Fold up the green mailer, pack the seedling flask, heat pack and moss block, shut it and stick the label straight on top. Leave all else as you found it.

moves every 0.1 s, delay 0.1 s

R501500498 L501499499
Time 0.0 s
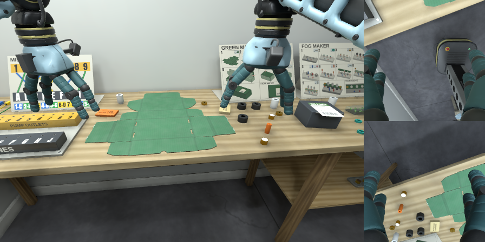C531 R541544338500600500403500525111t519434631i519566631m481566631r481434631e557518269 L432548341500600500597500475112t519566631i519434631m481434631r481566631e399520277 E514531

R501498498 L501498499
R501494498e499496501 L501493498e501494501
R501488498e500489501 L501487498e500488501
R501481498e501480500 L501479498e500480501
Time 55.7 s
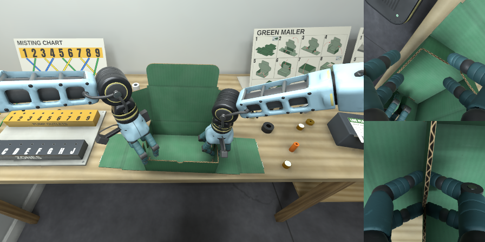C548 R528634331499600506400500499000t518493630i519507627m481507610r481493610e585539294 L470615318516598490434519573060t519537620i519461625m481462625r481536620e397542284 E500548

R500500483 L481499484497477497500
R500500483 L480500484497477497500r500501500
R500501484 L480500485497476497500
R500500484e506504498 L481500486497476497500e480503475
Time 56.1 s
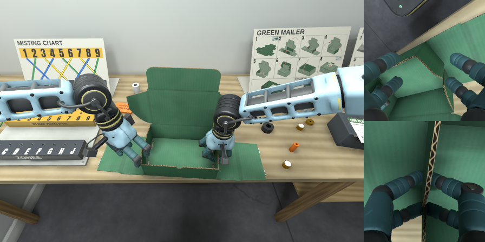C548 R528634326500600506400500499000t519493630i519507627m481507610r481493610e586538293 L463614313522597492418523552060t519538620i519462620m481462620r481538620e388543275 E500548

R501500484e507507498 L481499486496477497500
R501500485e508508498 L481499487496477497500
R501500487 L481499488497477497500
R500500488 L480501489497477497500
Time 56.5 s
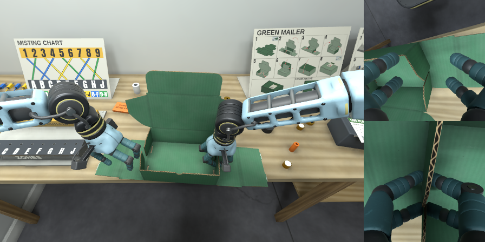C548 R529634321500600506400500499000t519493630i519507627m481507610r481493610e589539292 L457614309528596495408528526060t519538620i519462620m481462620r481538620e381545265 E500548

R500500490 L478505488497480496500
R500500491 L474510486497483494500
R501500493 L469519482498488491500
L465527479499493488500
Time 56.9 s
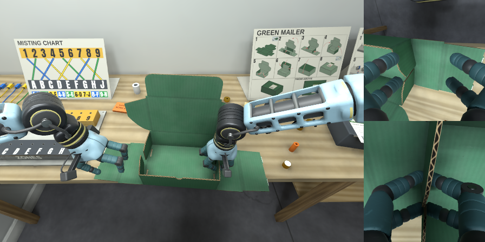C548 R528634318499600506400500499000t519493630i519507627m481507610r481493610e590539292 L449616305534594500406534503060t519538620i519462620m481462620r481538620e375551252 E500548

R501500497 L462533477499497486500
R500500498 L463534477500499486500
L469528482500500489500
L478520487500500493500
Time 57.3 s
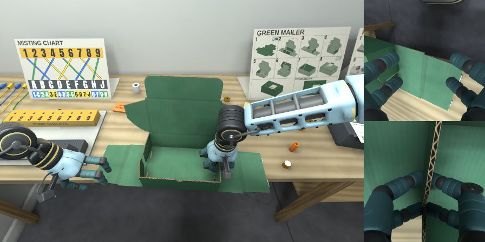C548 R529634318500600506400500499000t519493630i519507627m481507610r481493610e590539292 L436628298550586501414550499060t519538620i519462620m481462620r481538620e373558233 E500548

L488511492
L495505496500500499500
hold
hold
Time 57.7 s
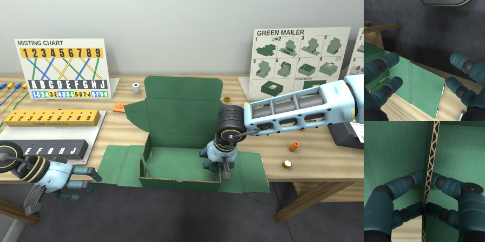C548 R528634318500600506400500499000t519493630i519507627m481507610r481493610e590539292 L433631296553585501415553499060t519538620i519462620m481462620r481538620e373559230 E500548

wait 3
R502500498 L502499499
L502498499
R502500497
hold
R501500498
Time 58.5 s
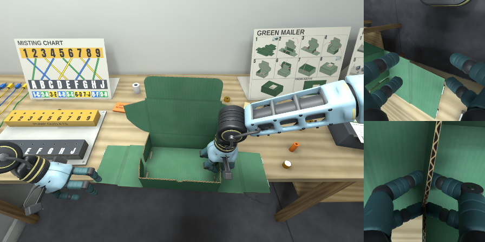C548 R529634317500600506400500499000t519493630i519507627m481507610r481493610e590539292 L433631296553585501415553499060t519538620i519462620m481462620r481538620e373559230 E500548

hold
hold
R501500499500499500500
R501500499500498500500
R501500499500496500500
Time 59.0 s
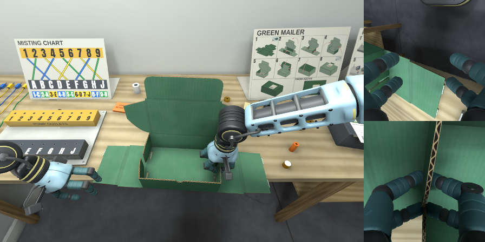C548 R529634317500600506400500499000t519493630i519507627m481507610r481493610e590539292 L433631296553585501415553499060t519538620i519462620m481462620r481538620e373559230 E500548

R501500499500496500500
R501500499500496500500
R501500499500496500500
hold
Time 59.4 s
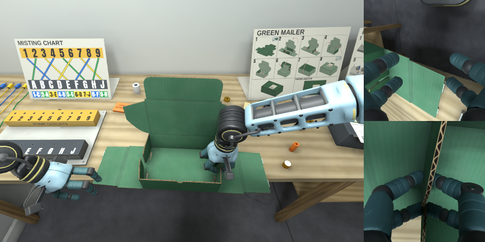C548 R529634317500600505400500494000t519493630i519507627m481507610r481493610e591539292 L433631296553585501415553499060t519538620i519462620m481462620r481538620e373559230 E500548

hold
hold
hold
L501510500500501500500
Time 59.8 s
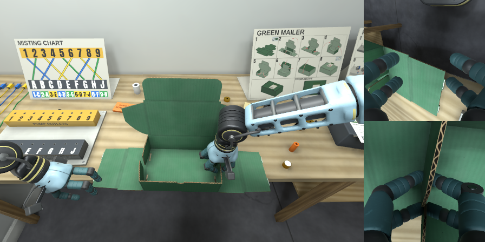C548 R529634317499600505400500493000t519493630i519507627m481507610r481493610e591539292 L433631296553585501415553499060t519538620i519462620m481462620r481538620e373559230 E500548

L501521502500502500500
L502532504500503500500
L505534505500503500500
L514523504
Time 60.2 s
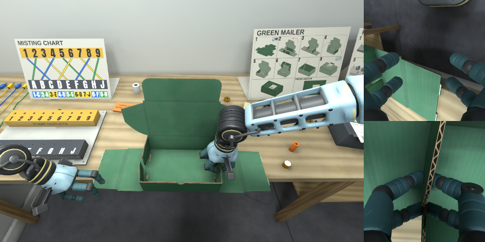C548 R529634317500600505400500493000t519493630i519507627m481507610r481493610e591539292 L433639297553585499415553501060t519538620i519462620m481462620r481538620e373558237 E500548

L522507502
L522486504
R501500499 L518470508
L515462515
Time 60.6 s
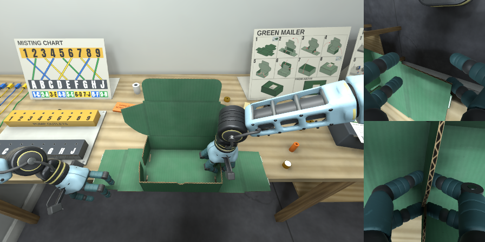C548 R529634317500600505400500493000t519493630i519507627m481507610r481493610e591539292 L440638299553585499415553502060t519538620i519462620m481462620r481538620e373557242 E500548

L514460520
L517462525
Re501501500 L520464528e506494527
L524465528r500498500
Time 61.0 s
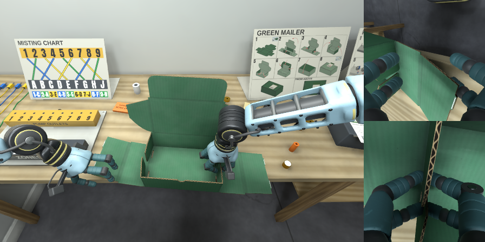C548 R529634317500600505400500493000t519493630i519507627m481507610r481493610e591539292 L445625307553585499415553502060t519538620i519462620m481462620r481539620e374555248 E500548

L526466526
L529467523
Rt500499501 L532468519501500501500
Rt500498502 L536470514501500502500t500499500
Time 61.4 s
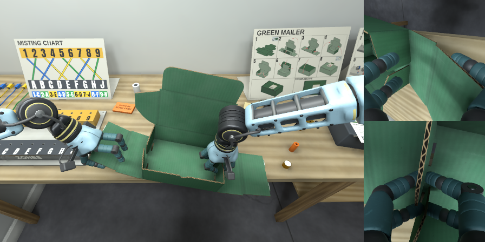C548 R529634317499600505400500493000t519493631i519507626m481507610r481492611e591539292 L454614315552585498415553502061t519540620i519462620m481462620r481538620e377552258 E500548

Rt500497502 L541472509501500503500t500498500
Rt500500501i500495498 L545476505500500504500r500501500
Rt499503499 L547480503500500505500t500497500
Rt499507497i500497499 L547487501500500506500e529480538
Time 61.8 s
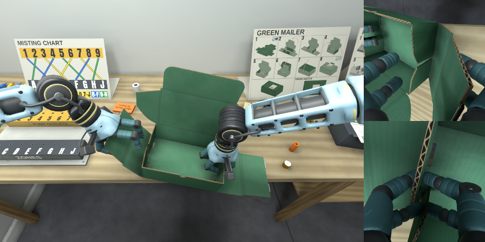C548 R529634317499600505400500493000t519489633i519504626m481507610r481492611e591539292 L468606318548588498412548502061t519539620i519462620m481462620r481538620e383547270 E500548

Rt499509494r500508494 L546493500501500507500e533478537
L543501499501500509500t500497499e536479536
Rt500502499 L540508498501500510500e540484535
Rt501503500 L536517498501500512500
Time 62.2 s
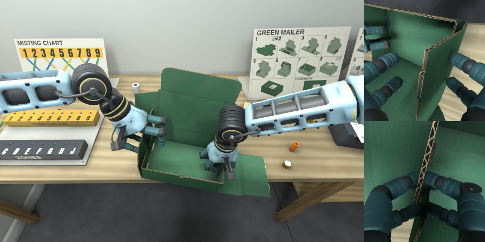C548 R529634317499600505400500493000t518491631i519505626m481507610r481492610e591539292 L482606318539592498408539502059t519537620i519462620m481462620r481538620e395540282 E500548

Rt501504500i500495498 L532523498501500514500
Rt501507499 L527528498501500516500t500498500
Rt500508498 L522530498501500517500
Rt500509497 L515530498501500516500
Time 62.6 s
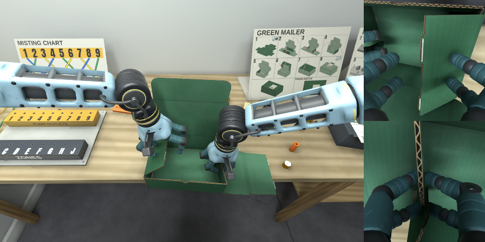C548 R529634317500600505400500493000t519491632i519506627m481507610r481492610e590539292 L491614318521598499402521503060t519538619i519462620m481462620r481538620e411538292 E500548

L509526499501500512500
L502512499501500505500r500499500
L496496499501500496500t500501500
L488478499500500487500
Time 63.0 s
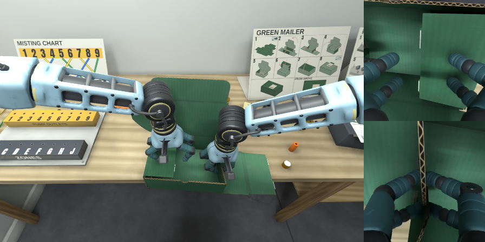C548 R528634317499600505400500493000t519492632i519507627m481507610r481492610e590539292 L492619318514599500401514503058t519537620i519462620m481462620r481538620e417538295 E500548

L479465500500500481500
L466460500499500478500
L455463500499500478500
L444475500499500481500t500501501
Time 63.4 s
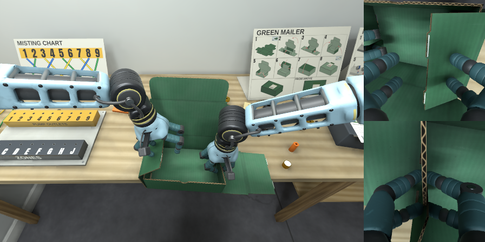C548 R529634317499600505400500493000t519493632i519507627m481507610r481492610e590539292 L484608318534594499406534503060t519538620i519462620m481462620r481538620e399539285 E500548

L436487501500500485500
L431497501499500488500
L428503501499500489500t500499500
L428508500499500489500
